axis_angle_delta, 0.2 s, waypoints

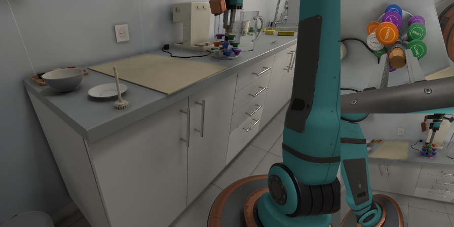R 532 -510 1003, -1 0 -100, -94 33 1, 28. Camera 109 511 1085, 55 -69 -47, -79 -61 -3

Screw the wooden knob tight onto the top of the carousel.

position: 0.0 0.0 0.0; rotation: 0.00 -0.01 -1.00 40.0; gripper: 2.5
